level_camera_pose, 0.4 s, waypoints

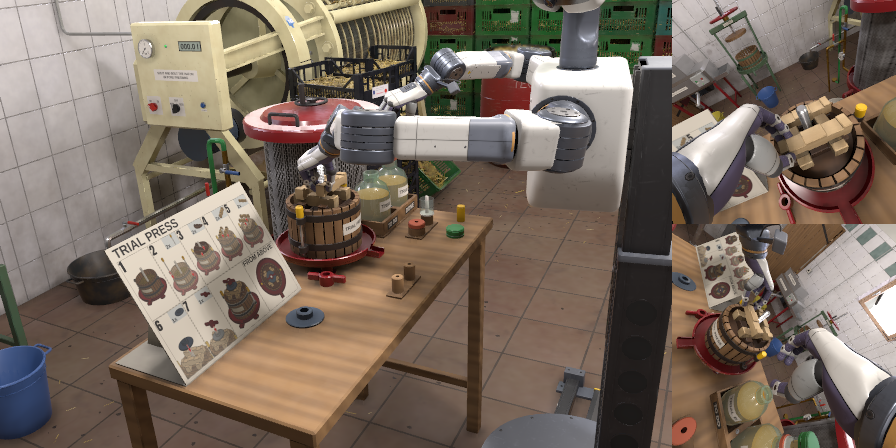R 118 443 1698, -32 94 11, -92 -28 -29, 32, tips 15 23 125, 24 70 125, 7 70 125, -10 40 66, -22 39 59. L -70 528 1536, 9 96 26, 88 5 -47, 19, tips 15 -29 124, 24 -63 125, 6 -63 125, -10 -42 56, -22 -41 51. Base. Camera 1530, -2 38 92, 100 7 0
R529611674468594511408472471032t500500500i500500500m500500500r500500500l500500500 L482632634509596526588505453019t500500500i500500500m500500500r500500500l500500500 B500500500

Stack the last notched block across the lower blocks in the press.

R529611674468594511408472472032r500501499l501500499 L482632634509596526588505453004t502485496i499507498m500508497r500501501l501501501
